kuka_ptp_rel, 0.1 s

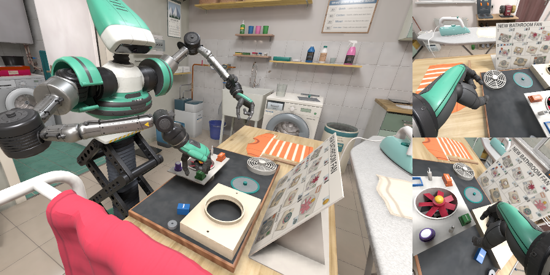R joints 72 57 -68 109 76 -57 14, 515 -125 134, -8 11 -99, 79 61 0, 31, tips 15 15 124, 15 79 126, 6 44 74, -10 40 66, -21 39 59. L joints -5 132 -14 112 16 14 148, 516 317 216, 10 -57 -81, -98 -18 0, 18, tips 15 -24 125, 15 -70 126, 7 -43 74, -10 -40 66, -21 -39 60. Torso joints 235. Base. Camera 813 -636 498, -43 82 -38, 87 48 5

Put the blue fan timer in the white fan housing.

R: PTP_REL {A1 -0.24, A2 0.79, A3 -0.86, A4 2.08, A5 -5.98, A6 -1.02, A7 9.03}
L: PTP_REL {A1 -0.17, A2 -0.10, A3 0.07, A4 -0.04, A5 -0.03, A6 -0.06, A7 -0.05}
L: GRIP(17.7)
